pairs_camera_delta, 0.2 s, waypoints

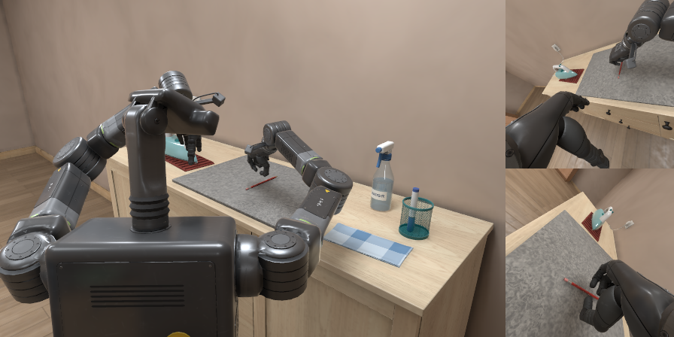R 25 19 1339, 12 84 53, -60 -37 71, 8, tips 17 30 106, 18 64 108, 7 42 72, -10 39 64, -21 40 57. L -166 -41 1059, 2 94 35, 0 35 -94, 96, tips 15 12 123, 21 -106 124, 4 -106 125, -13 -107 122, -28 -104 102. Camera 566, -2 -94 -35

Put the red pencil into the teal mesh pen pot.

R: position x=-21 y=+17 z=+28 rotation rx=-4.3 ry=-4.9 rz=-4.2 grip=+3 thumb thumb_x=+0 thumb_y=-1 thumb_z=+0 index index_x=+0 index_y=+1 index_z=+0 middle middle_x=+0 middle_y=+1 middle_z=+2 ring ring_x=+0 ring_y=+0 ring_z=+2 little little_x=+0 little_y=+0 little_z=+1 | L: position x=+0 y=+0 z=+0
